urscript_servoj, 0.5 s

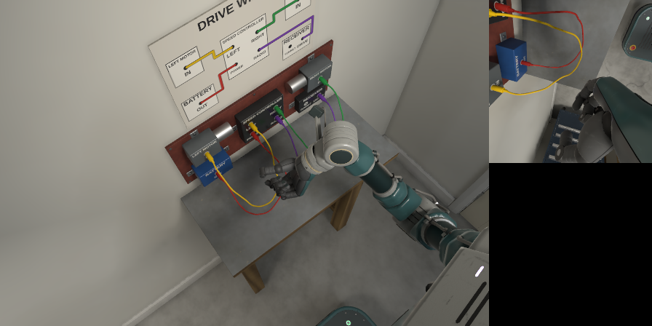R joints 25 21 -11 123 56 -101 160, 504 -33 297, 47 86 -19, -8 -17 -98, 20, tips 17 22 107, 17 72 108, 6 43 74, -10 40 66, -21 39 60. Torso joints 868. Base. Camera 180 146 1112, 42 -19 -89, -60 -79 -12
servoj([0.4349, 0.3578, -0.1984, 2.1490, 0.9838, -1.7551, 2.7962])
rq_move(201)
set_thumb([0.017, 0.022, 0.107])
set_index([0.017, 0.072, 0.108])
set_middle([0.006, 0.043, 0.074])
set_ring([-0.010, 0.040, 0.066])
set_little([-0.021, 0.039, 0.060])
set_torso([0.868])
set_base([0.000, 0.000, 0.0000])

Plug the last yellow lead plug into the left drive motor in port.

halt
